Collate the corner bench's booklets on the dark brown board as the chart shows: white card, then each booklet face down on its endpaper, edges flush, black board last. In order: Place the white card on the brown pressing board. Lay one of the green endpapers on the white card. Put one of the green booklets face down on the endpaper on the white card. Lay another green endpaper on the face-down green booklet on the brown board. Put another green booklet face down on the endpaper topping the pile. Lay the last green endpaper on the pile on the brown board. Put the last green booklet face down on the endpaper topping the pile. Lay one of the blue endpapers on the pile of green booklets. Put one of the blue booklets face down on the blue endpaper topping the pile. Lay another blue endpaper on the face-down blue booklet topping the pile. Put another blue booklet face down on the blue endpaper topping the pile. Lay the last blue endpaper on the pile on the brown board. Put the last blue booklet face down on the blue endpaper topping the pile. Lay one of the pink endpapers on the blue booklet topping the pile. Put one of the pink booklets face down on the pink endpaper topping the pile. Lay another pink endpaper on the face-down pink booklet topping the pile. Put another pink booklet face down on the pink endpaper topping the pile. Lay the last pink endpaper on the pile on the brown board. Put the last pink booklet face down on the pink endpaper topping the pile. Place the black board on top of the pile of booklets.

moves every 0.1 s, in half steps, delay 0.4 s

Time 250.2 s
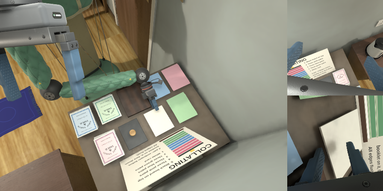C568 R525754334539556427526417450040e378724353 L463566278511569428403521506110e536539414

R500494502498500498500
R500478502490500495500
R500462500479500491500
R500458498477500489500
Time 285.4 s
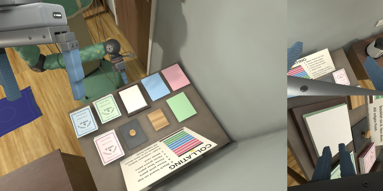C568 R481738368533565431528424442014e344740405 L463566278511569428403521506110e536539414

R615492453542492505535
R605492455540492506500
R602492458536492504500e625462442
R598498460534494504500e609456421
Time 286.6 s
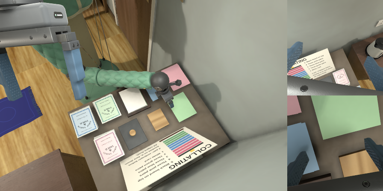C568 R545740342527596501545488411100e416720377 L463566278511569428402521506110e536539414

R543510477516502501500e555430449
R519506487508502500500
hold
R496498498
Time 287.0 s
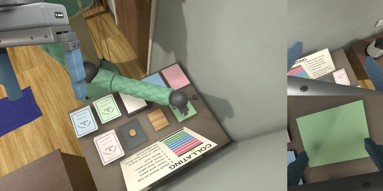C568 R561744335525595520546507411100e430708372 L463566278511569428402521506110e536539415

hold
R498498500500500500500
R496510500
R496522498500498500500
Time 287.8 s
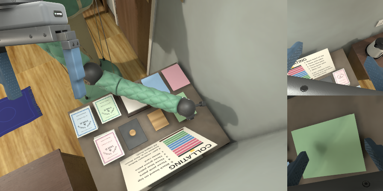C568 R567747332525593527545514412100e436701366 L463565278511569428402521506110e536538415

R493514508
R493500508
R493486508
R493478508
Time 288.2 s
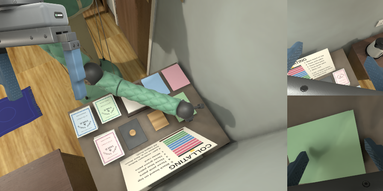C568 R568754332524593528546514412100e436701366 L463566278511569428402521506110e536538415

R489480517
R485488523
R489490515
R498486500
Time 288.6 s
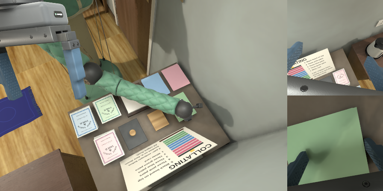C568 R567755333524593527546514412100e435702367 L463565278511569428402521506110e536538415

R502476494496498500500
R498468500490498501460
R487464517476500497460
R476470538459500492460
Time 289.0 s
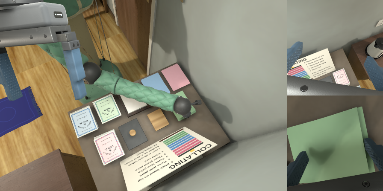C568 R565752337524593527546514412100e433705369 L463566278511569428402521506110e536538415

R471478550447500491460
R471482550439502490460
R473484548433506488500
R473488546431508488500
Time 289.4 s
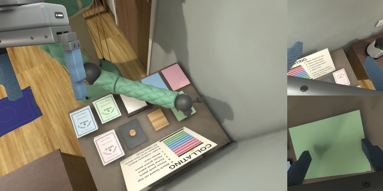C568 R565747337525595519546506412078e431707369 L464566278510569428402521506110e536538415

R477488542433510488500
R478490537437512488500
R480490533447512489500
R484492525461510490500
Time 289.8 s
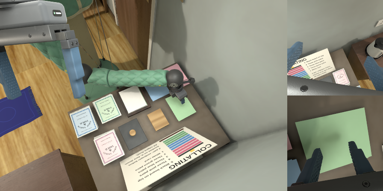C568 R559744347532592478544465417036e417718374 L463565278511569428403521506110e536538415

R491494511478506493500
R494496504
hold
hold
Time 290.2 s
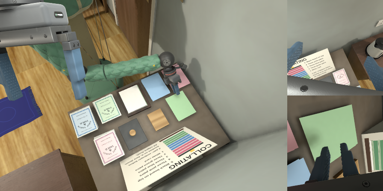C568 R554742356536568436532427440019e409723378 L463566278511569428402521506110e536539414

hold
hold
R496496500
hold
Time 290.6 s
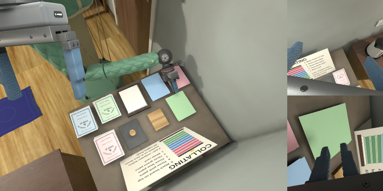C568 R554741357536563431529422444019e409723378 L463566278511569428402521506110e536539414

R496496500
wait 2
R496518504506500504500
R495538508512500507500
R495550510517500509500
R495552508514502507500
R498546504
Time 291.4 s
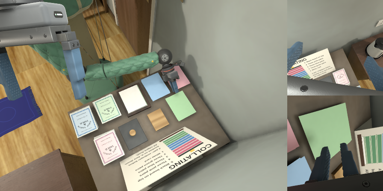C568 R553741357536563431529422444019e409723378 L463566278511569428402521506110e536539414

R500536498
R503518488
R505506484
R505488488
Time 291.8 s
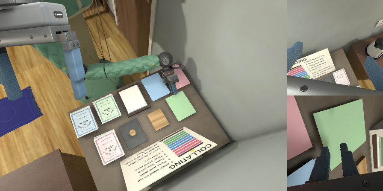C568 R553751358532571437533430437019e410724381 L463566278511569428402521506110e536539414

R500480496498500498500
R496478502488500493500
R496480502477500487500
R496486502481498491500
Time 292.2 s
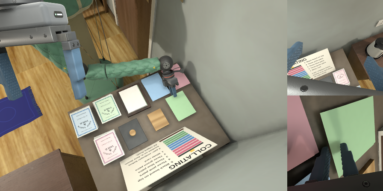C568 R554757356532572438533430436019e410724381 L463566278511569428402521506110e536539414

R498494500492500496500
R498498500
R498498500500500500480
hold
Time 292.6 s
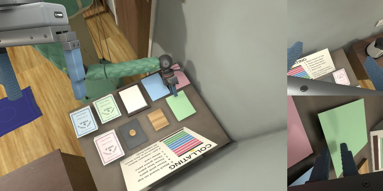C568 R554753356535563431529423444020e409724380 L463566278511569428402521506110e536539414

hold
hold
hold
hold
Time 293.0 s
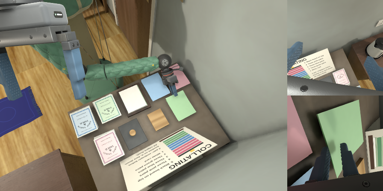C568 R554753356536562430529422445005e409724380 L463566278511569428402521506110e536539414

R500472496488500493500
R503448490473500486500
R505432484467500482500
R507426484463500482500
R509418481461500480500
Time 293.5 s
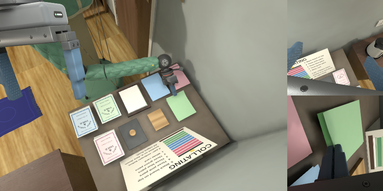C568 R554752356536561430528421446001e408724379 L463566278511569428402521506110e536539414

R507422482463500480500e514480461
R505428482467500482500
R501440486475500487500
R488460497486500493500
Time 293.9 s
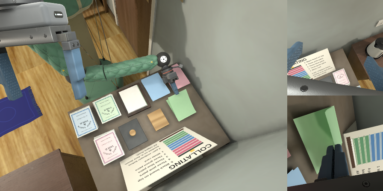C568 R556739353542538418518407467001e408722374 L463566278511569428402521506110e536539414

R468474504
R440482510
R417484515
R397488518500502500500e423524483
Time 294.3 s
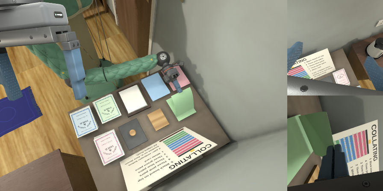C568 R557727350545517412508401485001e409720369 L463566278511569428402521506110e536539414

R387490521
R385492519
R385494521
R379498521502504500500e405518492
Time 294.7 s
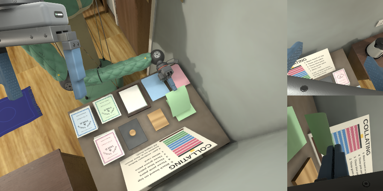C568 R547723352546514412507401487001e400724367 L463566278511569428402521506110e536538414

R371502524504504504500e399514494
R361502527508504505500e390512497
R363502526512502505500e390510503
R381504521512502505500e404506504
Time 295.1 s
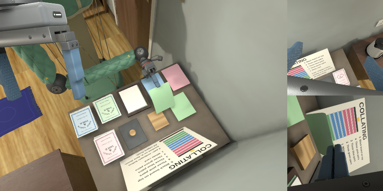C568 R523721356545515412507401487001e380729364 L463566278511569428402521506110e536539414

R409504516510502505500e428502502
R449502511506502504500e462498502
R484500505
hold
